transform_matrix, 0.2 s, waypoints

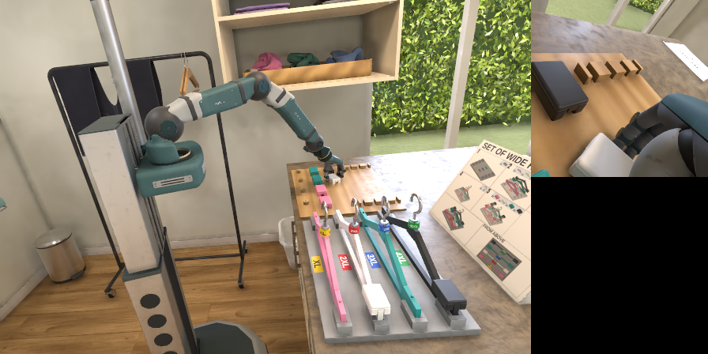R 720 218 28, -1 11 -99, 99 15 0, 39, tips 16 19 124, 21 73 125, 4 72 126. Base. Camera 169 -946 603, 18 90 -39, 97 -24 -10
matrix: -0.149 0.989 -0.012 0.720 0.983 0.149 0.106 0.218 0.106 0.004 -0.994 0.028; gripper: 0.039; thumb: 0.016 0.019 0.124; index: 0.021 0.073 0.125; middle: 0.004 0.072 0.126
base: 0.000 0.000 0.000

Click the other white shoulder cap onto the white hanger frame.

matrix: -0.336 0.942 0.014 0.720 0.941 0.336 -0.030 0.220 -0.033 0.003 -0.999 0.028; gripper: 0.024; thumb: 0.015 0.025 0.124; index: 0.021 0.070 0.125; middle: 0.004 0.071 0.125
